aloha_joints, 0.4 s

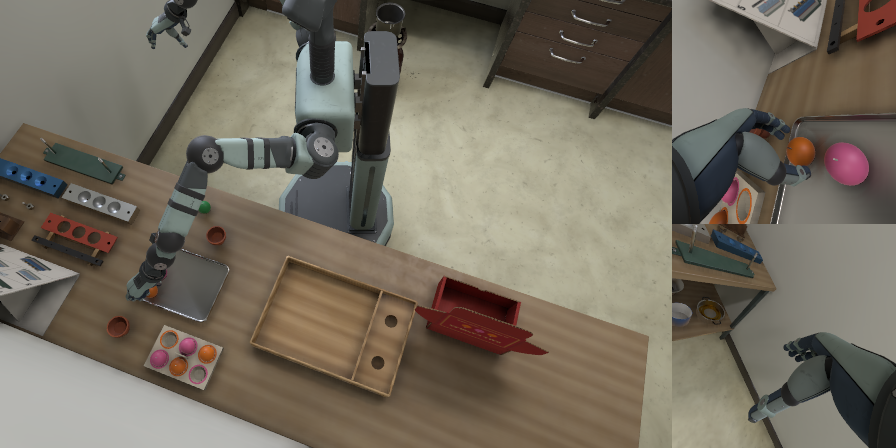R joints 144 40 53 104 62 -7 -29, 539 -222 199, 0 0 -100, 100 1 0, 81, tips 13 -10 103, 18 89 104, 3 90 105, -11 90 102. L joints 118 9 -57 80 -40 0 25, 551 528 42, -1 -1 -100, -86 -50 1, 52, tips 13 -7 104, 20 -71 105, 6 -71 105, -9 -34 55. Torso joints 610. Base. Camera 46 899 1354, -2 -40 -92, -100 1 2
[2.058, 0.153, -0.992, 1.397, -0.695, -0.006, 0.430, 0.64, 0.013, -0.007, 0.104, 0.020, -0.071, 0.105, 0.006, -0.071, 0.105, -0.009, -0.034, 0.055, 2.520, 0.699, 0.929, 1.812, 1.079, -0.123, -0.506, 1.00, 0.013, -0.010, 0.103, 0.018, 0.089, 0.104, 0.003, 0.090, 0.105, -0.011, 0.090, 0.102, 0.610, 0.000, 0.000, 0.000]

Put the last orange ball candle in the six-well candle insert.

[2.034, 0.160, -0.976, 1.396, -0.679, 0.017, 0.429, 0.64, 0.013, -0.007, 0.104, 0.020, -0.072, 0.105, 0.006, -0.072, 0.105, -0.009, -0.034, 0.056, 2.520, 0.699, 0.929, 1.813, 1.079, -0.122, -0.506, 1.00, 0.013, -0.010, 0.103, 0.018, 0.089, 0.104, 0.003, 0.090, 0.105, -0.011, 0.090, 0.102, 0.610, 0.000, 0.000, 0.000]
